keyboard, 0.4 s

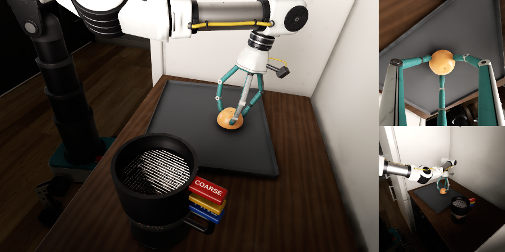R 146 402 552, -17 98 -7, -92 -18 -35, 63, tips 0 -38 199, 34 20 200, -32 18 199. Base. Camera 440, 3 63 77, 100 -5 0

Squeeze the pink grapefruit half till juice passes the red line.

> a12 r12 s5 i6 l17 x15
